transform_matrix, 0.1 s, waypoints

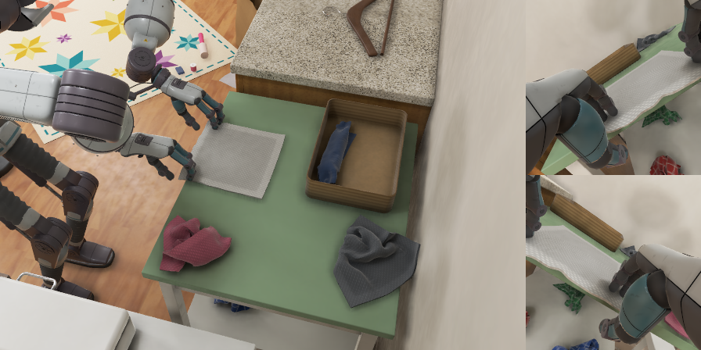R 557 -7 6, 44 0 -90, 90 -1 44, 51, tips 21 23 153, 30 93 154, 6 95 154. L 567 196 6, 43 -6 -90, -90 11 -43, 54, tips 22 -22 153, 30 -96 155, 6 -97 155. Camera 1004 -855 1079, -16 63 -76, 97 23 -1
right matrix: 0.009 0.899 0.438 0.557 1.000 -0.009 -0.004 -0.007 0.000 0.438 -0.899 0.006; gripper: 0.051; thumb: 0.021 0.023 0.153; index: 0.030 0.093 0.154; middle: 0.006 0.095 0.154
left matrix: -0.123 -0.896 0.427 0.567 -0.992 0.109 -0.057 0.196 0.004 -0.431 -0.902 0.006; gripper: 0.054; thumb: 0.022 -0.022 0.153; index: 0.030 -0.096 0.155; middle: 0.006 -0.097 0.155

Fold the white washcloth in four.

right matrix: 0.019 0.902 0.432 0.568 1.000 -0.016 -0.010 -0.009 -0.002 0.432 -0.902 0.006; gripper: 0.045; thumb: 0.021 0.029 0.152; index: 0.030 0.089 0.154; middle: 0.006 0.092 0.154
left matrix: -0.132 -0.894 0.428 0.580 -0.991 0.116 -0.063 0.195 0.007 -0.432 -0.902 0.008; gripper: 0.046; thumb: 0.022 -0.026 0.153; index: 0.030 -0.091 0.155; middle: 0.006 -0.092 0.155
